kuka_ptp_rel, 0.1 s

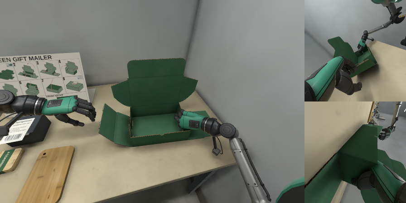R joints -12 14 12 122 63 -54 -122, 474 -228 51, 89 -7 -45, 7 100 -1, 0, tips 14 39 125, 23 52 126, 6 52 124, -10 43 56, -22 42 51. L joints 28 54 -21 99 115 -73 -68, 448 184 128, 5 -43 -90, -8 90 -44, 37, tips 15 -21 125, 21 -73 125, 4 -73 126, -13 -74 122, -27 -75 109. Torso joints 293. Base. Head -10 38. Camera 116 -14 504, 72 -14 -68, -17 -98 1

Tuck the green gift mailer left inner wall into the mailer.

R: PTP_REL {A1 -0.25, A2 -0.12, A3 0.09, A4 -0.11, A5 0.88, A6 0.69, A7 -1.48}
L: PTP_REL {A1 -0.98, A2 -2.14, A3 -0.14, A4 -1.31, A5 0.66, A6 0.36, A7 -2.37}
L: GRIP(37.2)
